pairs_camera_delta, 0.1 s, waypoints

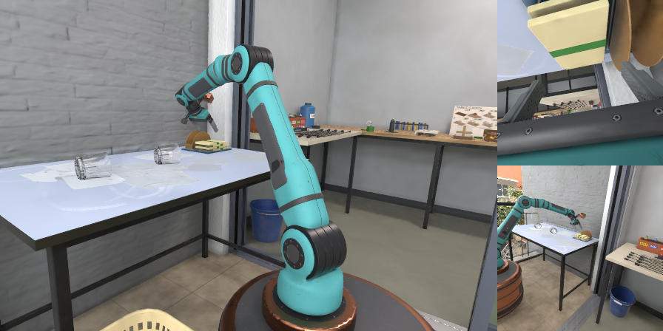R -221 -194 1589, 34 63 70, -84 -13 52, 110. Base. Camera 1015, 4 -98 -20

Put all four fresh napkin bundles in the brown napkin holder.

position x=+4 y=+32 z=+18 | base forward=+0 left=+0 turn_left=+0.0
